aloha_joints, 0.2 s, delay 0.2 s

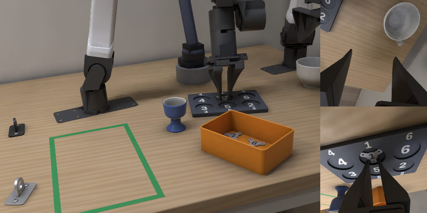R joints 69 12 114 54 111 91, 188 -16 819, 33 -12 -94, 37 93 1, 17. L joints 28 7 91 87 90 28, 266 169 954, -7 4 -100, -1 100 4, 75. Camera 945 -476 1178, -86 33 -40, 39 92 -7
[0.481, 0.114, 1.589, 1.515, 1.571, 0.494, 1.00, 1.210, 0.212, 1.988, 0.938, 1.933, 1.595, 0.23]

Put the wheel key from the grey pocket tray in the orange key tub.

[0.481, 0.114, 1.589, 1.515, 1.571, 0.494, 1.00, 1.210, 0.212, 1.989, 0.936, 1.933, 1.595, 0.00]
